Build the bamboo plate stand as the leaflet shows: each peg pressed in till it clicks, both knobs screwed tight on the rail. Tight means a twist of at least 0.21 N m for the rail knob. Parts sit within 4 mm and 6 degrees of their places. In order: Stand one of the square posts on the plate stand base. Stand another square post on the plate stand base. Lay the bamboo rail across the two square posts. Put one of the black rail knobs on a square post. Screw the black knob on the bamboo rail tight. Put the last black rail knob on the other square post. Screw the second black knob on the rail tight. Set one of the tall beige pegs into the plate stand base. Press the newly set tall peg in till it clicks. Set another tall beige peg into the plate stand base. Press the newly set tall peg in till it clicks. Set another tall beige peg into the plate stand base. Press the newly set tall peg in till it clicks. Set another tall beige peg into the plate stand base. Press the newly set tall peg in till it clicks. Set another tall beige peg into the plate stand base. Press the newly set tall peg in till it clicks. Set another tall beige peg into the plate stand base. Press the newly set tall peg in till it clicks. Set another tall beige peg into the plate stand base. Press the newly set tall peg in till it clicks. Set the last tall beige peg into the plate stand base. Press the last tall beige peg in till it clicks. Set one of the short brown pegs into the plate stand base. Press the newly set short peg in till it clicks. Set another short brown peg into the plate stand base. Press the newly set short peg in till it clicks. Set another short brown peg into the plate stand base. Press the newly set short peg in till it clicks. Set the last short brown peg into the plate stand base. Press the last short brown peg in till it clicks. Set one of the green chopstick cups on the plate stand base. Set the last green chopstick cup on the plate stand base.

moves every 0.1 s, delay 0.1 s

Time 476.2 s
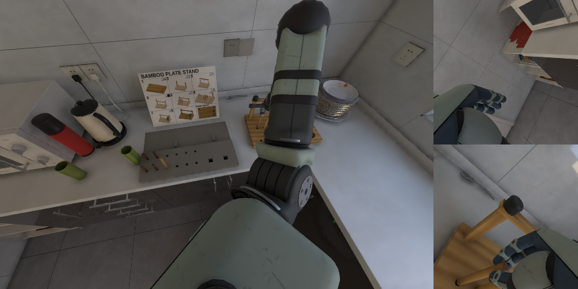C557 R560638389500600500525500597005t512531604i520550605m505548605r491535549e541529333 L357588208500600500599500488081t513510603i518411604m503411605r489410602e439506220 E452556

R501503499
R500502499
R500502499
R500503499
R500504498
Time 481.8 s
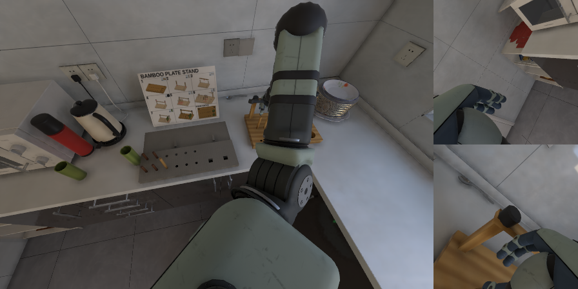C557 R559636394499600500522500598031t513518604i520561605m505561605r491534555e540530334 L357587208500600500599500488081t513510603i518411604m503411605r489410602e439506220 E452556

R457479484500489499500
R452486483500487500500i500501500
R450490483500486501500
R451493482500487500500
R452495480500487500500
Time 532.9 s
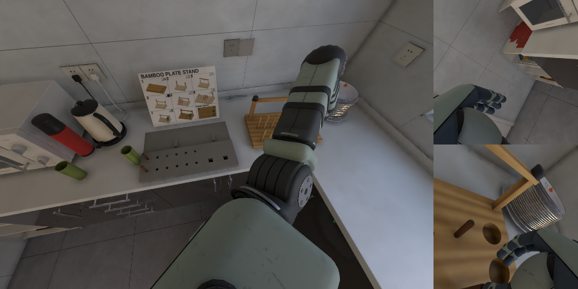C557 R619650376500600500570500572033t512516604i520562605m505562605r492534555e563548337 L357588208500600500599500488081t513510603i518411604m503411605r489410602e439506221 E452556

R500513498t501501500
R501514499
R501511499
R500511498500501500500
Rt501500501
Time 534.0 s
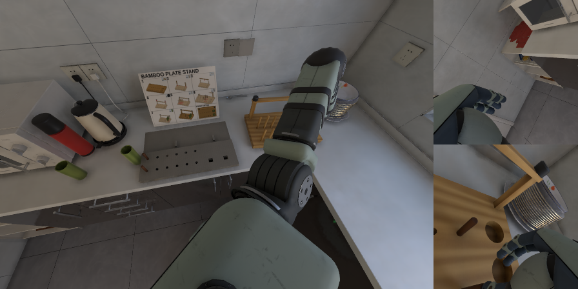C557 R619651376499600499570501571033t513517605i520562605m505562605r492534555e564548336 L356587208500600500599500488081t513510603i518411604m503411605r489410602e439506220 E452556

R482469499501496500500
R469476502501494500500
R458482505500492500500
R452488505499490500500
R449491504500489500500
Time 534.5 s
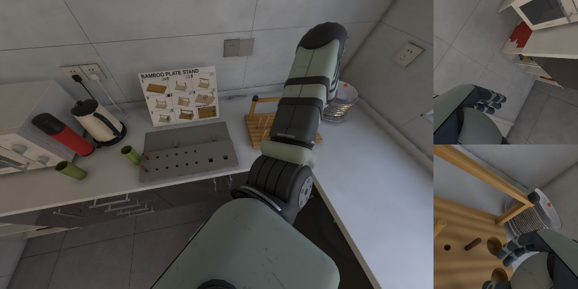C557 R607638378500600500564500577031t513517605i520561605m505561605r492534555e554536335 L356588208500600500599500488081t513510603i518411604m503411605r489410602e439506221 E452556

R447493503500489500500
R447495502500490500500
R447496501500490500500
R447497500500490500500
R447497500500489500500
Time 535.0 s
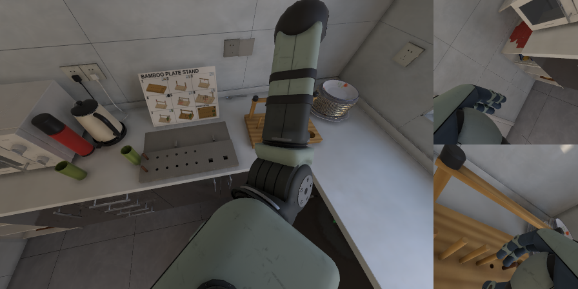C557 R578634380500600500548500588031t513517605i520561605m505561605r492534555e538528333 L357588208500600500599500488081t513510603i518411604m503411605r489410602e439506220 E452556

R447498498500490500500
R447499497500490500500
R447500496500490501500
R447500496500490501500
R448500495500490500500
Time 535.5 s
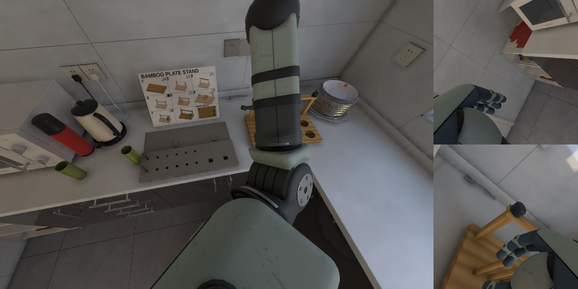C557 R549634380500600501530499596031t513517605i520561605m505561605r492534555e523524330 L357588208500600500599500488081t513510603i518411604m503411605r489410602e440506220 E452556

R448501494500490500500
R448501493500490500500
R447501492500490500500
R448502491500490500500
R448502490500490501500
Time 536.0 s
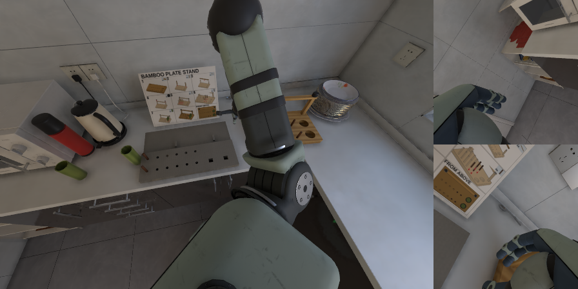C557 R520634377501600501511499599031t513517605i520561605m505561605r492534555e506524324 L357588208500600500599500488081t513510603i518411604m503411605r489410602e440506220 E452556

R449502490500490501500
R449502489500490500500
R449503487499490500500
R449504487500491500500
R450504486500491500500
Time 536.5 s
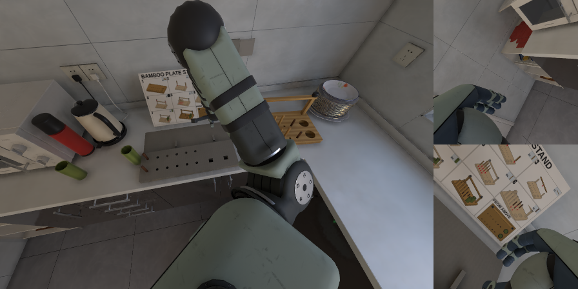C557 R491636372500600500492500600031t513517605i520561605m505561605r492534555e491526315 L357588208500600500599500488081t513510603i518411604m503411605r489410602e440506220 E452556

R449504485500490500500
R450504484500490501500
R451504484500490501500
R451505483500490500500e490508494
R452506482500490500500e495508502
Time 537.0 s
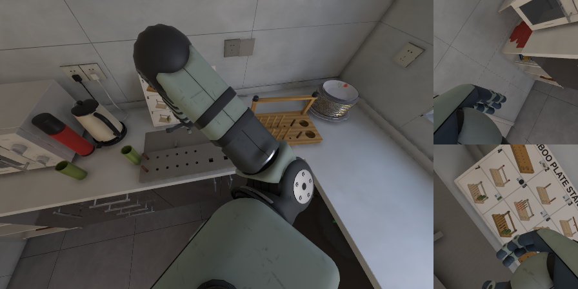C557 R463638364500600500474500597031t513517605i520561605m505561605r492534555e480530306 L357588208500600500599500488081t513510603i518411604m503411605r489410602e440506220 E452556

R452505482500490501500e494509502
R452506481500490500500e492512502
R452507479500490500500e491515502
R454507478500490501500e491517504
R454508478500489501500e489519501
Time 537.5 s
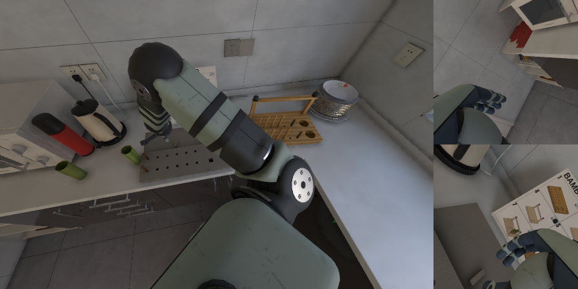C557 R436642354501600500456500590031t513517605i520561605m505561605r492534555e477535306 L357588208500600500599500488081t513510603i518411604m503411605r489410602e440506220 E452556

R456510478500490500500e488522501
R460511478500491500500e488524501
R466512481500492501500e490524502
R477512487500494501500e492521502
R488510493e495517503
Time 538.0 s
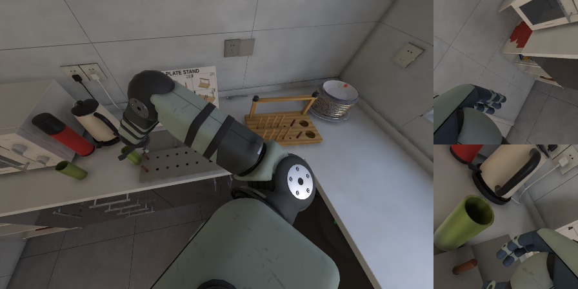C557 R413648343500600500441500581031t513517605i520561605m505561605r492534555e471547307 L357588208500600500599500488081t513510603i518411604m503411605r489410602e440506221 E452556

R496505497500499500500e498511504
R500502499
hold
hold
hold
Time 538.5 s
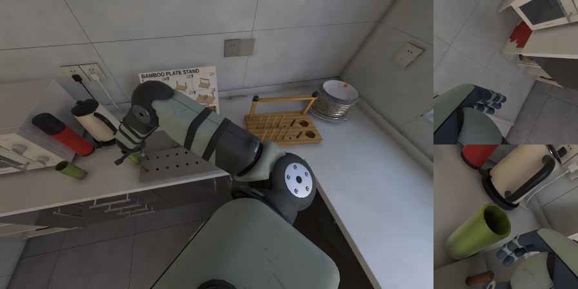C557 R409651341500600500439500579031t513517605i520561605m505561605r492534555e470551308 L357588208500600500599500488081t513510603i518411604m503411605r489410602e440506220 E452556

hold
R502499501
R503499501
hold
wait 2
R502507499500499501500t500504500i500496500m500497500
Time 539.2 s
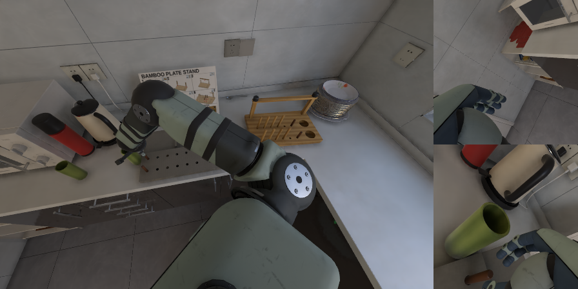C557 R409651341500600500439500579031t513517605i520561605m505561605r492534555e470551308 L357588208500600500599500488081t513510603i518411604m503411605r489410602e440506220 E452556

R502514499t500508500i500493500m500494500
R502514500t499510500i500490500m500491500
R502511500t499508500i500495500m500490500
R502506500i500494500m500495500
Rt500503500i500497500
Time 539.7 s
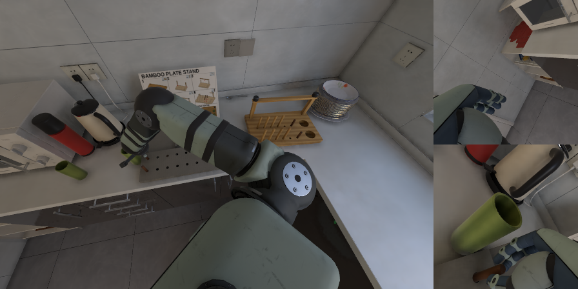C557 R410657341500600500438500578011t512527605i520552605m505551605r492534555e469555308 L357588208500600500599500488081t513510603i518411604m503411605r489410602e440506220 E452556

Rt501505498i499496499m500499499
Rt501511496i499494498m500495498r500500498
Rt502514495i498492497m500494497
R501498500m500495498r500500497
R501493500i498491497
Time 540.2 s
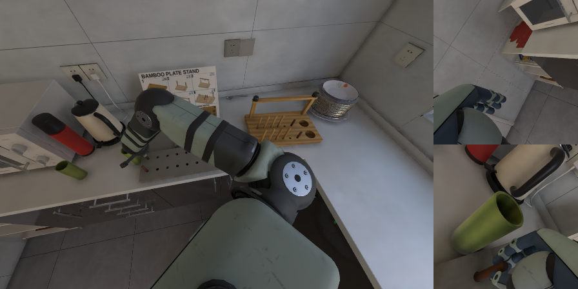C557 R410658341500600500438500578004t512532604i520549605m505547604r492534554e469556309 L357588208500600500599500488081t513510603i518411604m503411605r489410602e440506220 E452556

R501488499r500500498
R502485500t501507498i499493498m500499500r500500498
R502483500r500500498
R502485500t501506498i499494498r500500498
R501489500r500500498
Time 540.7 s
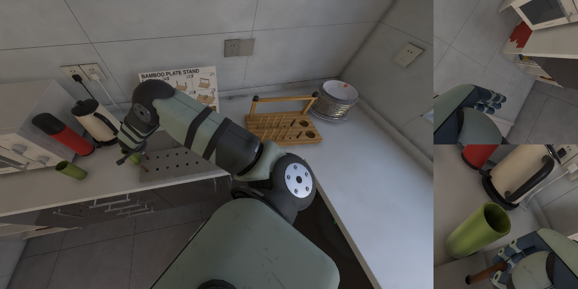C557 R409651341500600500438499578004t512531604i520549606m505547604r492534550e470551308 L357588208500600500599500488081t513510603i518411604m503411605r489410602e440506220 E452556

R501494500t501505498i499495498r500500498
R501497500m500499500r500501498
hold
hold
R506491502r499501500
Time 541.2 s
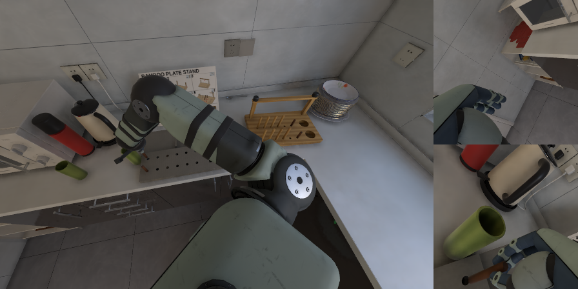C557 R410649341500600500438500578005t512531604i520549605m505547604r492535548e471548308 L357588208500600500599500488081t513510603i518411604m503411605r489410602e440506220 E452556

R513482504500501500500t502505499i499496499
R525477509500503500500t502504499m500500499
R536476514500504500500r500500501
R544478518500504500500t501504499m500501500
R548481519500505500500
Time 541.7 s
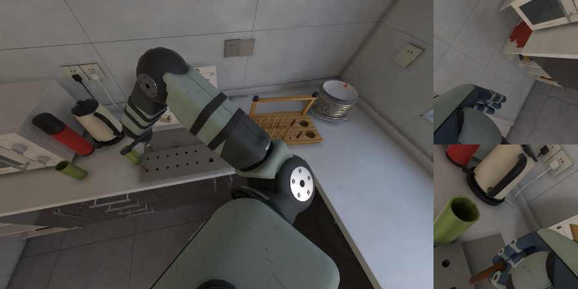C557 R422639346500600500441499581005t513530604i520549606m505547604r491536548e478538310 L357588208500600500599500488081t513510603i518411604m503411605r489410602e440506221 E452556

R550483519500506500500t500503499
R551484518500506500500r500500501
R551486518500505500500
R552486518500505500500
R553487517500506499500
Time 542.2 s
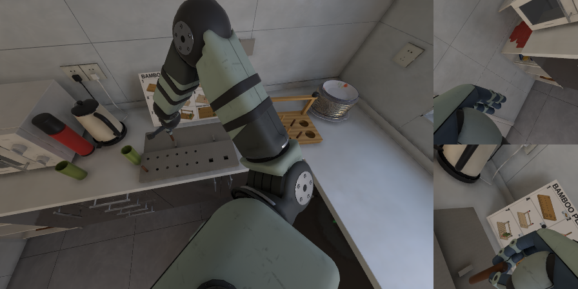C557 R449630356499600500450499587006t512530604i520549605m505548604r491535549e495525317 L357588208500600500599500488081t513510603i518411604m503411605r489410602e440506220 E452556

R554488516499506499500
R553489516500506500500
R553489516500506500500t502505499m500499500
R554490516500506500500
R553490515500506500500r500500499
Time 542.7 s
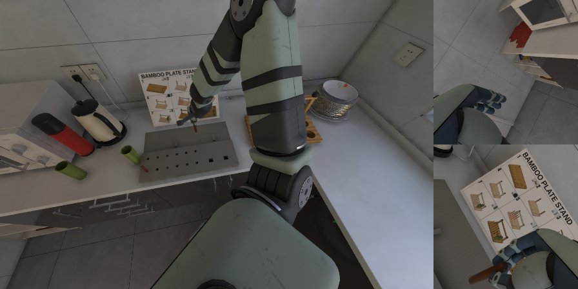C557 R477624364499600500460500592005t512530604i520549605m505547604r491535549e517517321 L357588208500600500599500488081t513510603i518411604m503411605r489410602e440506220 E452556

R553491515500506500500i499495498m500498499
R554491514500506499500
R553492513500506499500e532496492
R553493513500507500500t501506499m500499500e516493489
R553493514500507500500e503492489
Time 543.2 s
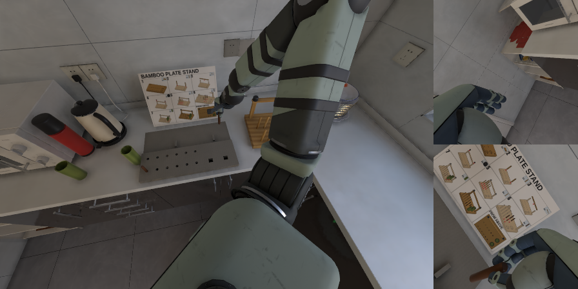C557 R506620372499600500471500596005t513530604i520548605m505546604r491535549e539514319 L357588208500600500599500488081t513510603i518411604m503411605r489410602e439506220 E452556

R552493514500506499500e496494492
R553494513500506499500e494497496
R554495513500506500500e493501502
R554496513500506500500e493505508
R555497513501507500500e493508513
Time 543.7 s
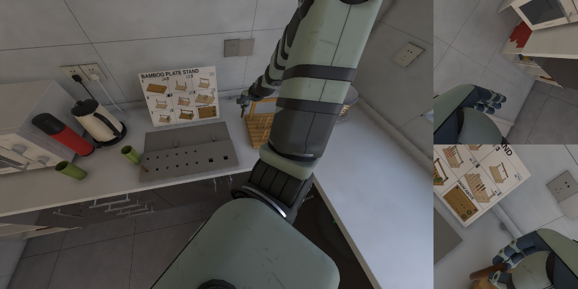C557 R535617380500600499482500598005t512530605i520548605m505547604r491535549e539512316 L357588208500600500599500488081t513510603i518411604m503411605r489410602e439506221 E452556

R555497512501507500500e495512517
R554498512500506500500e498516520
R553499512500506500500e502520522
R555499511500506500500e512521520
R555500510500506500500e525518514
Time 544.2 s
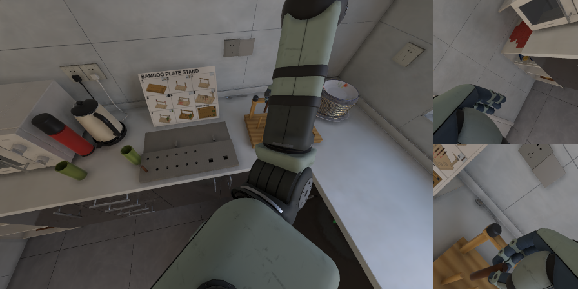C557 R565617387500600500494500600005t512530605i520548605m505547604r491535549e538519325 L357588208500600500599500488081t513510603i518411604m503411605r489410602e439506220 E452556

R555502509501506500500e533517509
R554505508501506500500e534520508
R553508508501506500500e529526511
R547512507500505500500e527529510
R537516505500504500500
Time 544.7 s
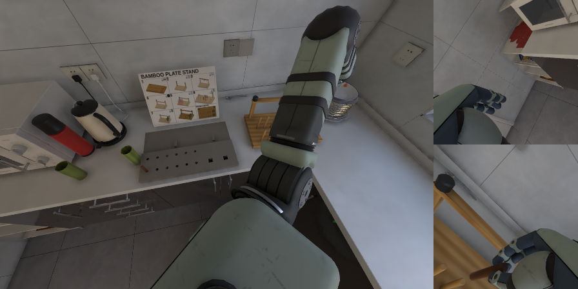C557 R594620393499600500505500600005t512530605i520548605m505547604r491535549e554530331 L357588208500600500599500488081t513510603i518411604m503411605r489410602e439506220 E452556

R523523502
R511530500
R503536499
R500538498
R499532498
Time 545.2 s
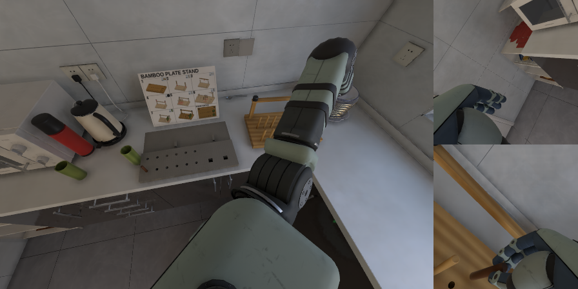C557 R603636394499600499507501600005t512530605i520548605m505547604r491535549e564543334 L356587208500600500599500488081t513510603i518411604m503411605r489410602e439506220 E452556

R500521499
R500510499t500506498i499496499m500499499
R500502498
hold
hold
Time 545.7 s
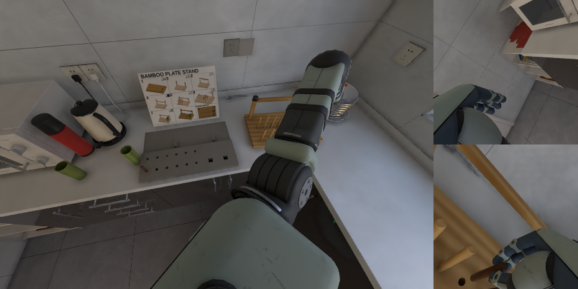C557 R603644394499600500507500600005t512531604i520549605m505547604r491535549e567550335 L356587208500600500599500488081t513510603i518411604m503411605r489410602e439506220 E452556

Rt501503499i499497499m500499500
Rr500500501
R499499498
hold
hold
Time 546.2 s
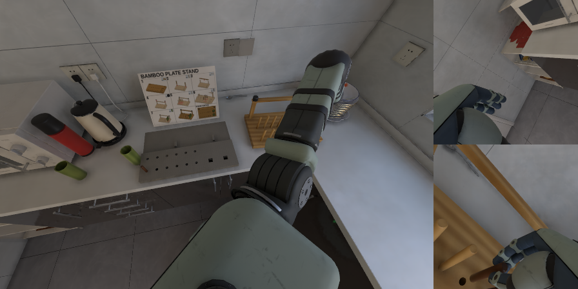C557 R602644393499600500507500600005t512530604i520549605m505547604r491535549e567550335 L356587208500600500599500488081t513510603i518411604m503411605r489410602e439506220 E452556

hold
R498504497
R498510496
R499511497
R499508499
